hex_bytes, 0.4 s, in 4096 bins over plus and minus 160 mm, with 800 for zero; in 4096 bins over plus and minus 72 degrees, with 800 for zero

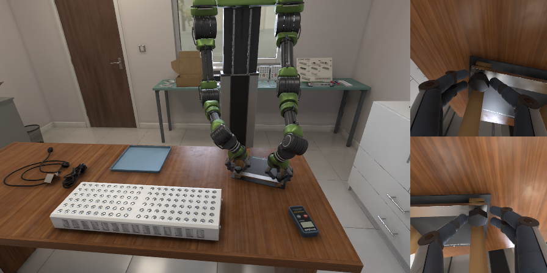R 145 650 924, 9 95 29, -95 -1 30, 40, tips 0 -29 146, 12 28 146, -12 28 147. L 332 654 848, 25 94 24, -92 16 35, 38, tips 0 28 145, 12 -27 146, -12 -27 146. Base. Camera 704, -1 45 89, 100 3 0

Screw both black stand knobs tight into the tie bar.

7F57EB7FF684800367AF18008008008008008008008008007F67E57F86B77503FFB0B800800800800800800800800800800800800
